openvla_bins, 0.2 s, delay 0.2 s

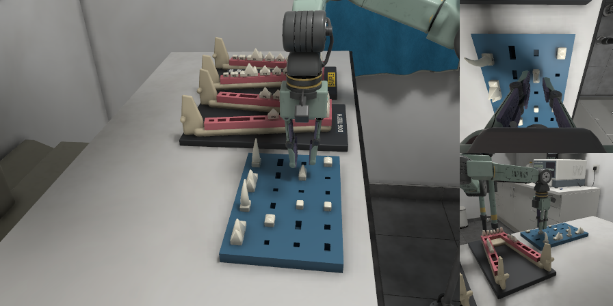R 145 3 872, 7 85 52, 98 4 -20, 24. Camera 538, -7 -85 -52

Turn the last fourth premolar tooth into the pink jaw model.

129 136 133 128 128 128 50
